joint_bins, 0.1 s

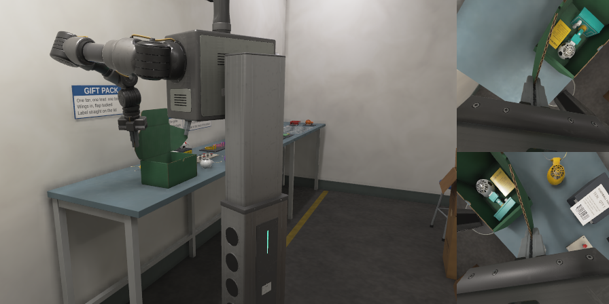R joints 99 29 -121 80 -51 20 -118, 614 -223 207, 3 27 -96, 99 -11 0, 3. L joints 100 24 -116 118 -57 -12 -42, 478 131 206, 17 -15 -97, -68 -74 0, 2. Torso joints 865. Base. Camera -870 781 457, 74 -65 -20, -66 -75 0

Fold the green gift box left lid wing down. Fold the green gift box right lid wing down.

127 132 132 139 127 116 146 10 128 122 129 129 123 127 150 9 128 128 128 128
